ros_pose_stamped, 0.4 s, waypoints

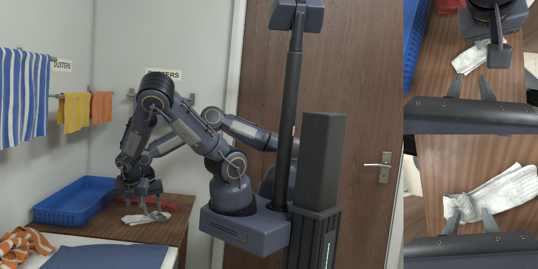R 428 181 32, -14 -18 -97, 62 75 -23, 44. L 390 304 97, 33 -41 -85, -78 -63 0, 34. Base. Camera -678 1130 552, 67 -73 -13, -73 -68 8
right_pose: {position: {x: 0.4283, y: 0.1813, z: 0.0316}, orientation: {x: -0.339, y: -0.934, z: 0.108, w: 0.038}}
right_gripper: {position: 0.0438}
left_pose: {position: {x: 0.3903, y: 0.3045, z: 0.0971}, orientation: {x: 0.867, y: -0.415, z: 0.249, w: 0.118}}
left_gripper: {position: 0.0337}
base: {forward: 0.0000, left: 0.0000, turn_left: 0.000}

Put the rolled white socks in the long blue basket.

right_pose: {position: {x: 0.4255, y: 0.1761, z: 0.0775}, orientation: {x: -0.344, y: -0.939, z: -0.003, w: 0.002}}
left_pose: {position: {x: 0.3900, y: 0.3031, z: 0.0972}, orientation: {x: 0.867, y: -0.418, z: 0.246, w: 0.116}}
base: {forward: 0.0001, left: 0.0000, turn_left: 0.000}
